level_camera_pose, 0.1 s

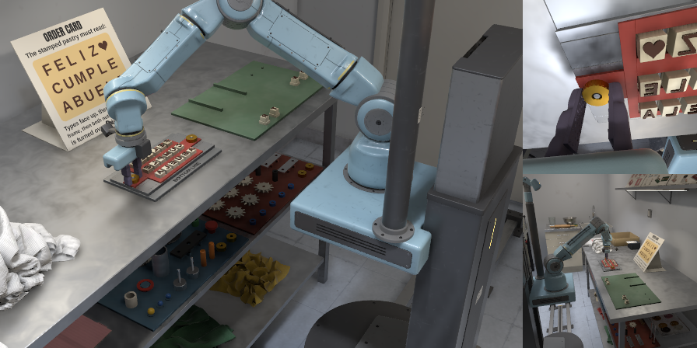R -301 853 1320, 1 100 0, 50 -1 86, 25. Base. Camera 1739, -1 55 84, 100 1 0
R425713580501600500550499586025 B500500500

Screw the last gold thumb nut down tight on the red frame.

R425713580502600499566499575019
